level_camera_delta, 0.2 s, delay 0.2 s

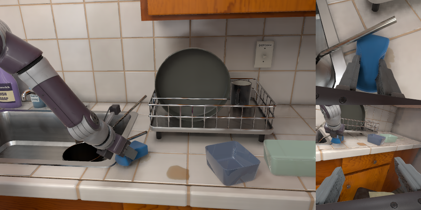R -252 363 263, 68 7 73, 70 -35 -62, 94. L -110 443 714, 38 73 58, 80 6 -59, 33. Camera 472, -1 37 93, 100 3 0

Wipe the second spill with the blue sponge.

R501500501 L546503500500500500497
